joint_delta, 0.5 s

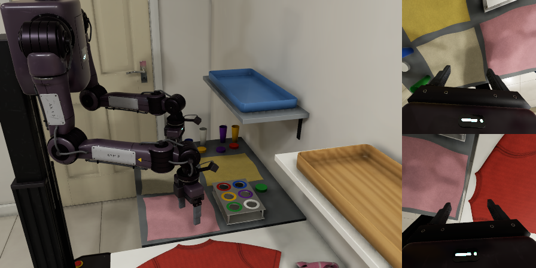R joints -1 0 18 91 -20 -90 -19, 431 -319 121, 0 0 -100, 35 -94 0, 87. L joints 5 -3 -28 89 -2 -95 10, 433 29 155, 0 0 -100, -34 -94 0, 87. Torso joints 931. Base. Camera 314 -1182 797, 16 89 -42, 98 -18 -1

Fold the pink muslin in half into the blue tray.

R496514486463424542408490 L514494479432432554417490
